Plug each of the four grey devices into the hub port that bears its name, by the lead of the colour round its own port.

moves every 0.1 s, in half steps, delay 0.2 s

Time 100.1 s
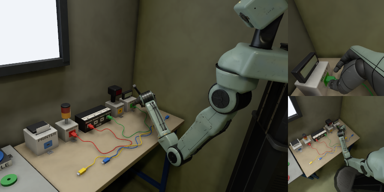C523 R504648560447570548565497576013t519533649i521579650m508552589r487549580e560659450

R520494481506480471500
R520494481508480473500
R517494479508478473500
R517496479506478473500
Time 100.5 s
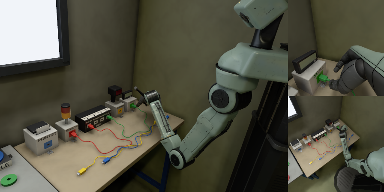C523 R509646555456578544550481584014t519533649i521579650m508552589r487549580e563661447

R518496481506480473500
R516498482506480473500
R514498482506480473500
R514500482508478473500
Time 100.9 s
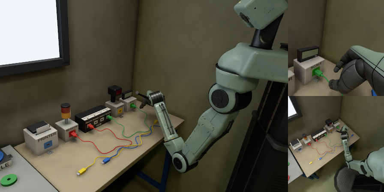C523 R513645550466584542530467590014t519533649i521579650m508552589r487549580e567662443

R512502482508478471500
R512502484506480471500
R512502484506480473500
R512504484506480473500
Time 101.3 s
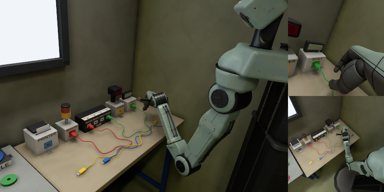C523 R517645546478588543506458590014t519533649i521579650m508552589r487549580e569663440

R512502484506480473500
R510502484506478473500
R512504482506478473500
R512504482506480473500
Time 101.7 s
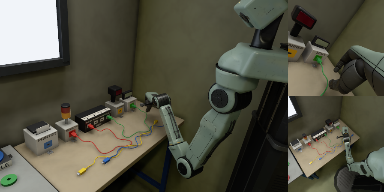C523 R520645543491589545483454587014t519533649i521579650m508552589r487549580e572664437

R512504484508480473500
R510504484506478473500
R512506482506478473500
R512506482506480473500
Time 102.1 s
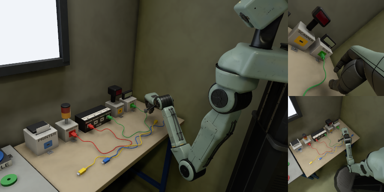C523 R523646539502587549459456580014t519533649i521579650m508552589r487549580e574665434

R514506482506480473500
R514508482506480471500
R514510482506480471500
R514512482506478473500
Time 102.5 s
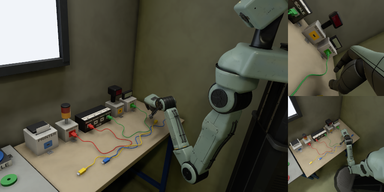C523 R526647535512583555438463569014t519533649i521579650m508552589r487549580e576666431

R516514482506478473500
R514514482506480473500
R513516480506480473500
R513516480506480475500
